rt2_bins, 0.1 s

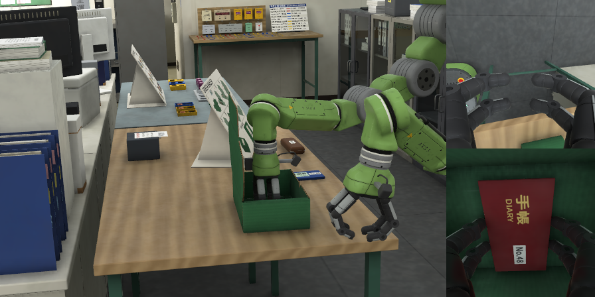R 605 -4 18, 0 0 -100, 0 100 0, 84, tips 18 -53 147, 18 47 147, -18 48 147, -18 -52 147. L 484 419 101, 21 0 -98, 98 0 21, 24, tips 19 20 131, 18 -20 131, -18 -20 131, -18 20 131. Base. Camera 814 1576 605, -6 -96 -26, -100 7 -4

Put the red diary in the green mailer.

0 128 128 128 128 128 128 61 128 127 128 128 131 128 128 131 128 128 126 128 128 128 128 128 128 128 207 128 128 128 128 128 128 128 128 128 128 128 128 128 128 128
